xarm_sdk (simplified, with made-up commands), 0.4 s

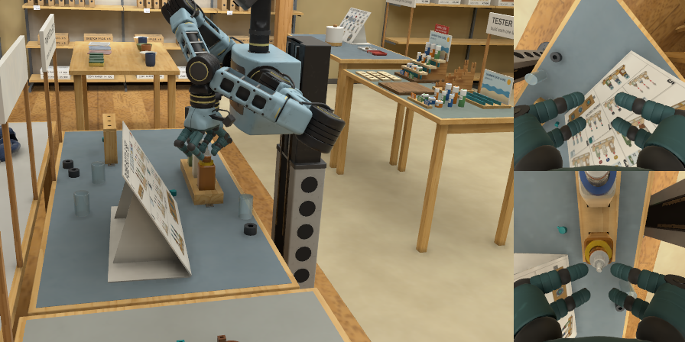R 218 96 152, 0 0 -100, -100 -1 0, 24, tips 19 -20 109, 19 20 109, -19 19 109, -19 -19 109. L 289 409 249, 0 0 -100, 75 66 0, 33, tips 19 25 109, 19 -25 109, -19 -24 109, -19 25 109. Base. Camera 507 1727 728, -25 -90 -35, -97 24 5
right.set_servo_cartesian([217.9, 95.7, 152.2, 179.9, 0.1, -89.7])
right.set_gripper_position(185)
right.move_thumb(18.6, -20.1, 109.2)
right.move_index(18.6, 20.4, 109.0)
right.move_middle(-18.6, 19.5, 108.8)
right.move_ring(-18.6, -19.3, 108.8)
left.set_servo_cartesian([289.4, 409.0, 249.2, 179.9, 0.0, 131.6])
left.set_gripper_position(253)
left.move_thumb(18.6, 24.8, 109.0)
left.move_index(18.6, -24.7, 109.4)
left.move_middle(-18.6, -24.4, 109.1)
left.move_ring(-18.6, 24.6, 109.3)
base.move(0.0, 0.0, 0.0)

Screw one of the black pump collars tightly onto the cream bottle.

right.set_servo_cartesian([223.0, 92.0, 221.9, 179.9, -0.1, -89.5])
right.set_gripper_position(226)
right.move_thumb(18.6, -23.1, 109.2)
right.move_index(18.6, 23.4, 109.0)
right.move_middle(-18.6, 23.5, 108.8)
right.move_ring(-18.6, -23.3, 108.8)
left.set_servo_cartesian([289.3, 408.8, 249.3, 179.9, 0.0, 131.6])
left.set_gripper_position(255)
left.move_thumb(18.6, 24.9, 109.0)
left.move_index(18.6, -24.5, 109.3)
left.move_middle(-18.6, -23.9, 109.4)
left.move_ring(-18.6, 24.8, 109.4)
